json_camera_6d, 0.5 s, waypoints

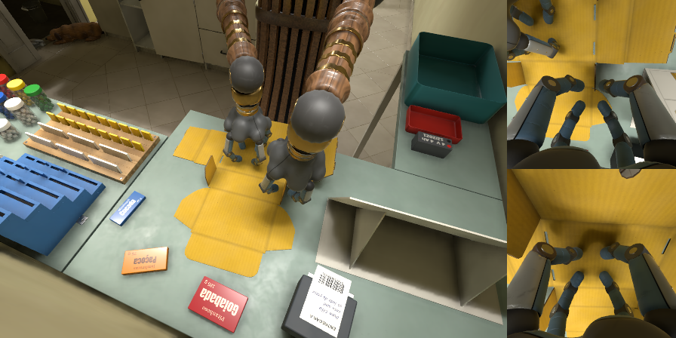R -16 -53 821, 0 58 81, 54 69 -49, 51, tips 0 -35 179, 35 0 179, 0 36 179, -35 1 179. L 82 32 659, -6 40 91, 87 -42 24, 42, tips 0 31 179, 31 0 179, 0 -30 179, -31 0 179. Base. Camera 1463, 1 -58 -82
{"right": {"position": [-0.016, -0.053, 0.821], "rotation": [0.843, -0.437, 0.312, 0.537, 0.687, -0.489], "gripper": 0.051, "thumb": [0.000, -0.035, 0.179], "index": [0.035, 0.000, 0.179], "middle": [0.000, 0.036, 0.179], "ring": [-0.035, 0.001, 0.179]}, "left": {"position": [0.082, 0.032, 0.659], "rotation": [-0.483, -0.813, 0.326, 0.874, -0.422, 0.243], "gripper": 0.042, "thumb": [0.000, 0.031, 0.179], "index": [0.031, 0.000, 0.179], "middle": [0.000, -0.030, 0.179], "ring": [-0.031, 0.000, 0.179]}, "base": [0.000, 0.000, 0.000]}

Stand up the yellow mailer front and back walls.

{"right": {"position": [-0.016, -0.050, 0.832], "rotation": [0.844, -0.436, 0.312, 0.536, 0.685, -0.493], "gripper": 0.060, "thumb": [0.000, -0.043, 0.182], "index": [0.040, 0.001, 0.182], "middle": [0.001, 0.036, 0.179], "ring": [-0.035, 0.001, 0.179]}, "left": {"position": [0.086, 0.055, 0.695], "rotation": [-0.475, -0.816, 0.328, 0.878, -0.416, 0.238], "gripper": 0.022, "thumb": [0.000, 0.020, 0.179], "index": [0.022, 0.000, 0.179], "middle": [0.000, -0.020, 0.179], "ring": [-0.021, 0.000, 0.179]}, "base": [0.000, 0.000, 0.000]}
